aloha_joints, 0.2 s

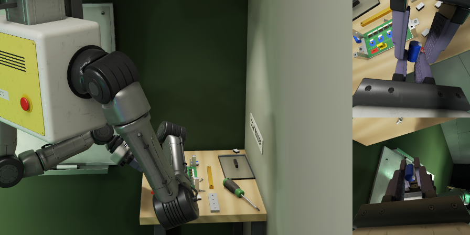R joints 14 18 -44 110 51 -70 -66, 377 27 119, 5 71 -70, -90 -28 -34, 30. L joints -11 6 -17 117 35 -63 112, 380 52 92, 45 -65 -61, -89 -28 -36, 17. Torso joints 512. Base. Camera -758 -1237 884, 67 66 -34, 70 -72 -2
[-0.199, 0.106, -0.295, 2.043, 0.607, -1.092, 1.960, 0.18, 0.244, 0.312, -0.761, 1.926, 0.884, -1.228, -1.160, 0.32, 0.512, 0.000, 0.000, 0.000]

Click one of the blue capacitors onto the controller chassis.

[-0.199, 0.106, -0.295, 2.043, 0.607, -1.092, 1.960, 0.12, 0.244, 0.312, -0.759, 1.925, 0.889, -1.228, -1.160, 0.00, 0.512, 0.000, 0.000, 0.000]
